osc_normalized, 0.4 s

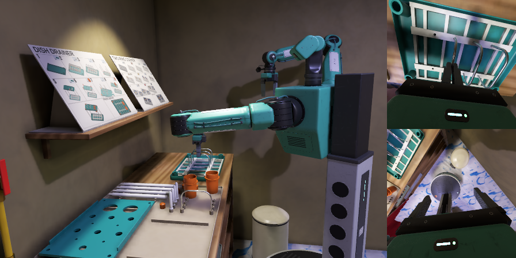R 399 -180 425, 0 0 -100, 0 -100 0, 110. L 609 209 97, 0 1 -100, 59 -80 -1, 4. Base. Camera -530 1232 546, 74 -64 -19, -66 -75 -4

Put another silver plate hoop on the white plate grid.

[0.000, 0.000, 0.000, 0.000, 0.000, 0.000, -1.00, -0.002, 0.002, 0.000, 0.001, 0.004, -0.001, 0.65, 0.000, 0.000, 0.000]
